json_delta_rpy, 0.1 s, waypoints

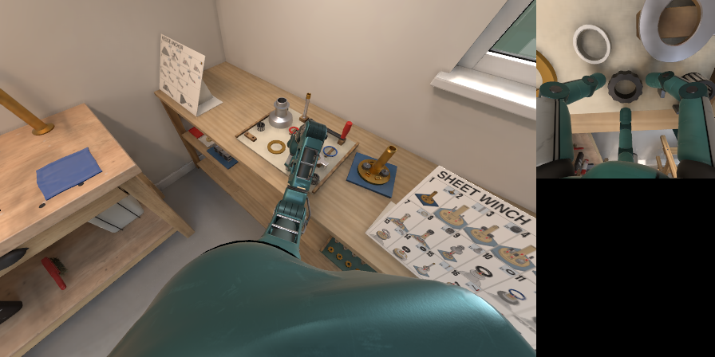R 517 -303 38, 0 0 -100, -99 11 0, 60, tips 0 -38 152, 33 19 153, -33 19 153. Base. Camera 97 -24 640, 53 -19 -83, -33 -94 0

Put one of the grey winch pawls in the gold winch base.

{"arm": {"position": {"x": -0.4, "y": 1.0, "z": -10.0}, "rotation": {"roll": 0.0, "pitch": -0.3, "yaw": 0.5}, "thumb": {"thumb_x": 0.0, "thumb_y": -0.8, "thumb_z": 0.0}, "index": {"index_x": 0.1, "index_y": 0.0, "index_z": -0.1}, "middle": {"middle_x": -0.1, "middle_y": 0.0, "middle_z": -0.1}}}
